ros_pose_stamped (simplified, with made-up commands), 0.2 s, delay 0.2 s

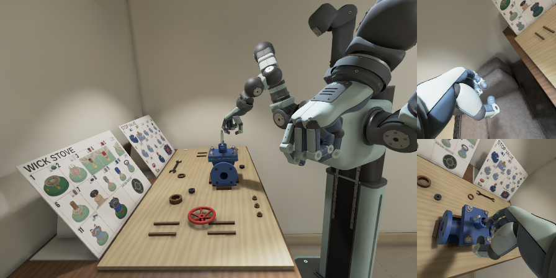R 370 -209 225, 1 6 -100, 38 -92 -6, 14, tips 14 20 91, 14 58 91, 6 36 62, -8 34 56. L 557 293 299, -1 0 -100, -98 20 1, 11, tips 14 -22 91, 14 -57 92, 5 -36 62, -8 -34 55. Base. Camera 809 484 417, -42 -88 -24, -89 44 -6
right_pose: {position: {x: 0.3702, y: -0.2094, z: 0.2246}, orientation: {x: -0.980, y: -0.196, z: -0.009, w: 0.030}}
right_gripper: {position: 0.0143}
right_thumb: {thumb_x: 0.0142, thumb_y: 0.0204, thumb_z: 0.0909}
right_index: {index_x: 0.0145, index_y: 0.0583, index_z: 0.0914}
right_middle: {middle_x: 0.0057, middle_y: 0.0363, middle_z: 0.0624}
right_ring: {ring_x: -0.0082, ring_y: 0.0340, ring_z: 0.0557}
left_pose: {position: {x: 0.5570, y: 0.2932, z: 0.2986}, orientation: {x: 0.634, y: -0.774, z: -0.002, w: 0.004}}
left_gripper: {position: 0.0114}
left_thumb: {thumb_x: 0.0139, thumb_y: -0.0225, thumb_z: 0.0906}
left_index: {index_x: 0.0143, index_y: -0.0566, index_z: 0.0916}
left_middle: {middle_x: 0.0050, middle_y: -0.0363, middle_z: 0.0622}
left_ring: {ring_x: -0.0081, ring_y: -0.0337, ring_z: 0.0550}
base: {forward: 0.0000, left: 0.0000, turn_left: 0.000}

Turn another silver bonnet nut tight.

right_pose: {position: {x: 0.3559, y: -0.2162, z: 0.1824}, orientation: {x: -1.000, y: -0.018, z: 0.001, w: 0.000}}
right_thumb: {thumb_x: 0.0142, thumb_y: 0.0208, thumb_z: 0.0905}
right_index: {index_x: 0.0142, index_y: 0.0590, index_z: 0.0920}
right_middle: {middle_x: 0.0057, middle_y: 0.0363, middle_z: 0.0620}
right_ring: {ring_x: -0.0082, ring_y: 0.0335, ring_z: 0.0551}
left_pose: {position: {x: 0.5574, y: 0.2937, z: 0.2980}, orientation: {x: 0.634, y: -0.774, z: -0.002, w: 0.004}}
left_gripper: {position: 0.0115}
left_thumb: {thumb_x: 0.0139, thumb_y: -0.0218, thumb_z: 0.0908}
left_index: {index_x: 0.0138, index_y: -0.0564, index_z: 0.0913}
left_middle: {middle_x: 0.0050, middle_y: -0.0364, middle_z: 0.0623}
left_ring: {ring_x: -0.0081, ring_y: -0.0337, ring_z: 0.0551}
base: {forward: 0.0001, left: 0.0000, turn_left: 0.000}
